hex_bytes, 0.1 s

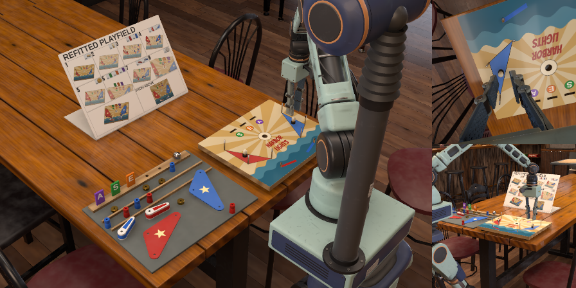R 258 1052 1562, 0 100 0, -70 0 -72, 27. Base. Camera 1154, 0 61 79, 100 0 0

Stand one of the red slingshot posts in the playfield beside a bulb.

84F9117DD8057F9801C8A800800800
